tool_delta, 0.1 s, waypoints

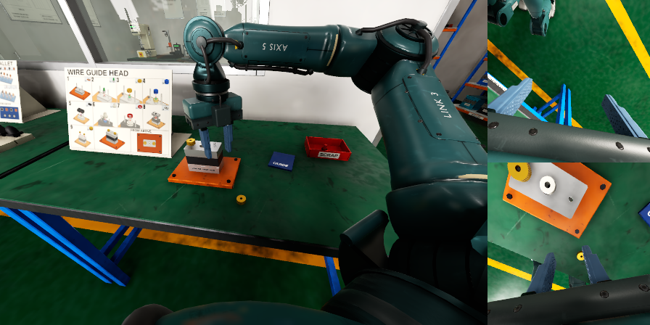R -61 211 333, 0 100 0, 85 0 53, 42. L -452 105 -61, 0 100 0, -88 0 -47, 110. Base. Head -28 37. Camera 346, 0 60 80, 100 0 0

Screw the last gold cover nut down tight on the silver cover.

R467509510501499423500 L500500500 B500500500 E501500
